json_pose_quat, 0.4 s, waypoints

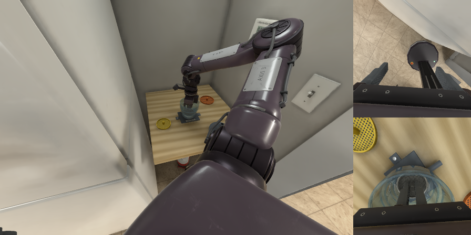R 356 -555 49, 0 0 -100, 32 -95 0, 12. L 321 146 269, 0 0 -100, -18 -98 0, 110. Base. Head -54 45. Camera 101 -69 529, 41 -58 -70, -81 -58 0
{"right": {"position": [0.356, -0.555, 0.049], "rotation": [0.001, 0.987, 0.162, -0.001], "gripper": 0.012}, "left": {"position": [0.321, 0.146, 0.269], "rotation": [0.001, -0.996, 0.088, 0.001], "gripper": 0.110}, "base": [0.000, 0.000, 0.000], "head": [-0.950, 0.777]}

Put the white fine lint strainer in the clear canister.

{"right": {"position": [0.356, -0.556, 0.049], "gripper": 0.034}, "head": [-0.949, 0.777]}
